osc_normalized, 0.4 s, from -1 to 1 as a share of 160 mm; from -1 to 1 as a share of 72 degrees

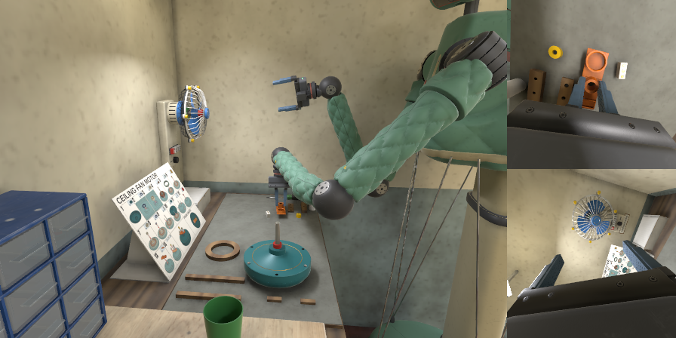R 701 1 1346, 98 11 -17, -10 -42 -90, 110. L 679 13 880, -6 19 -98, 96 28 0, 24. Base. Camera 402 1270 1403, 30 -92 -27, -95 -31 0

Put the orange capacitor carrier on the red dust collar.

[0.000, 0.003, 0.000, 0.000, 0.000, 0.000, -1.00, -0.079, 0.443, 0.179, 0.002, -0.003, 0.205, 1.00, 0.000, 0.000, 0.000]
